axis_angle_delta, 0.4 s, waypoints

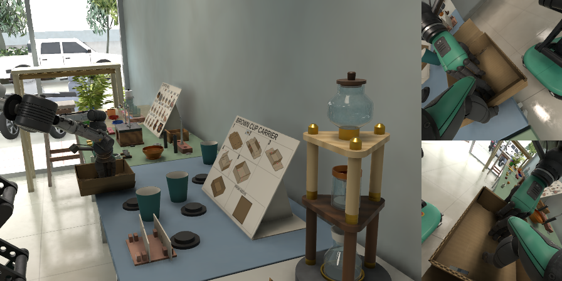R 460 -44 18, 0 2 -100, 8 100 2, 38, tips 15 20 125, 21 75 127, 4 70 126, -12 71 122, -28 72 109. L 464 86 31, 0 27 -96, 0 96 27, 23, tips 15 -34 124, 21 -71 125, 4 -72 125, -13 -69 121, -27 -68 110. Base. Camera 337 -1595 557, 34 91 -25, 93 -36 -4

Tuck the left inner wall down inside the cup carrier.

right position: 0.0 -0.1 -1.6; rotation: -0.52 0.61 0.60 0.1; gripper: 3.6; thumb: -0.1 -0.1 0.0; index: 0.0 -0.5 -0.1; middle: 0.0 0.0 0.0; ring: 0.0 0.1 0.0; little: 0.0 0.0 0.0
left position: 0.0 0.4 0.1; rotation: -0.04 0.80 0.59 0.1; gripper: 0.7; thumb: 0.1 -1.4 -0.5; index: 0.0 1.0 -0.2; middle: 0.0 0.6 -0.1; ring: 0.1 0.3 -0.1; little: 0.0 0.0 0.0
base: 0.0 0.0 0.0
